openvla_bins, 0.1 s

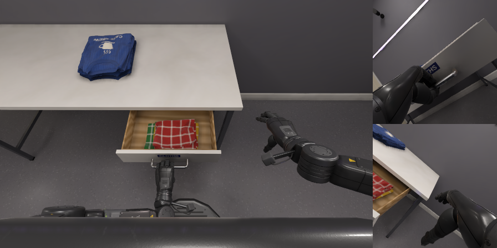R 276 34 616, -3 22 98, -9 -97 21, 96, tips 15 -13 123, 21 105 124, 4 106 126, -12 107 122, -28 105 102. L -70 191 781, 0 -22 98, 0 98 22, 0, tips 15 -45 122, 21 -54 124, 4 -52 123, -12 -53 120, -27 -60 109. Base. Head 0 57. Camera 1470, 0 -54 -84

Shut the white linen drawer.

128 128 128 128 128 128 255 128 128 128 128 128 128 128 128 128 128 128 128 128 128 128 128 121 133 128 128 128 0 128 128 128 128 128 128 128 128 128 128 128 128 128 128 128 128 128 128 128 128
